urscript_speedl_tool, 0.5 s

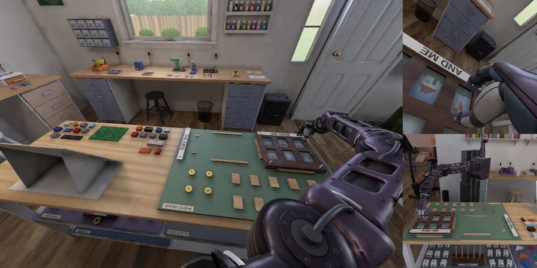R 507 464 505, 0 100 0, 31 0 95, 43, tips 13 11 105, 20 67 105, 5 68 106, -8 34 55, -18 32 50. Base. Camera 564, 0 65 76, 100 0 0

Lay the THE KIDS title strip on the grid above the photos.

speedl(in_tool([0.217, -0.049, 0.001, 0.00, -0.01, -0.65]), a=5)
rq_move(115)
set_thumb([0.000, 0.000, 0.000])
set_index([0.000, 0.000, 0.000])
set_middle([0.000, 0.000, 0.000])
set_ring([0.000, 0.000, 0.000])
set_little([0.000, 0.000, 0.000])
set_base([0.000, 0.001, 0.000])
